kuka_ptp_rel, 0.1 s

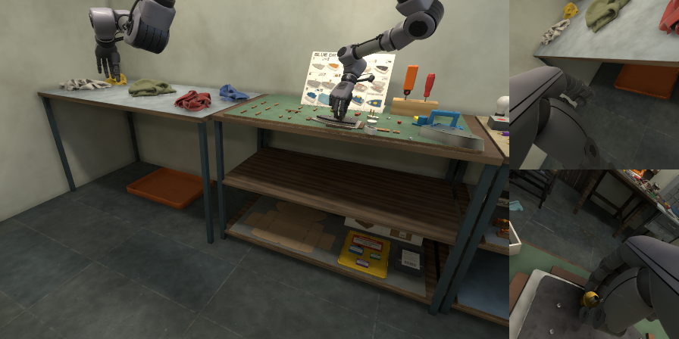R joints -28 40 102 73 -83 -112, 169 -385 834, 0 0 -100, -37 93 0, 17, tips 15 30 124, 22 62 126, 5 63 125, -11 40 62, -27 38 56. L joints 21 21 80 23 -65 -4, 592 425 985, 0 0 -100, -100 0 0, 96, tips 15 12 123, 26 -105 124, 5 -106 125, -16 -106 122, -40 -102 103. Torso joints 611. Base. Camera -694 491 1141, 80 -43 -43, -47 -88 1

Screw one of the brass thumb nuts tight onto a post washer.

R: PTP_REL {A1 -4.03, A2 2.34, A3 1.32, A4 3.20, A5 10.08, A6 7.16}
R: GRIP(2.7)
R: SET_thumb({thumb_x 0.0, thumb_y 1.8, thumb_z -0.1})
R: SET_ring({ring_x 0.0, ring_y 0.0, ring_z -1.4})
